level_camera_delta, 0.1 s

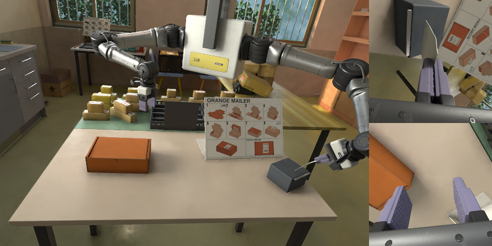R -138 433 998, 0 100 0, 45 0 89, 60. L 551 452 680, -34 74 58, -37 -67 64, 0. Base. Camera 1436, 4 45 89, 100 -9 0

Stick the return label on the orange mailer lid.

R500500500 L500500500500500500499 B502496500
